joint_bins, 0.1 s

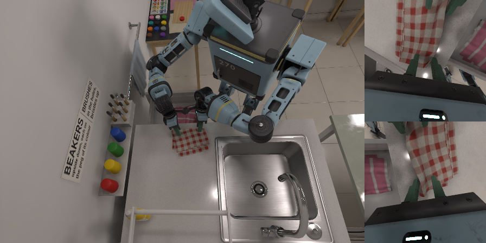R joints 65 34 -56 102 68 -82 -81, 485 -105 949, 13 39 -91, 66 65 37, 32. L joints 94 6 -98 107 57 -96 54, 405 -22 954, 41 11 -91, -66 -65 -38, 32. Torso joints 494. Base. Camera 770 278 1975, -30 -35 -89, -60 79 -11

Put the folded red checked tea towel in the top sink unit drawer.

132 127 128 127 130 121 130 74 128 130 133 129 133 129 126 73 128 128 128 128
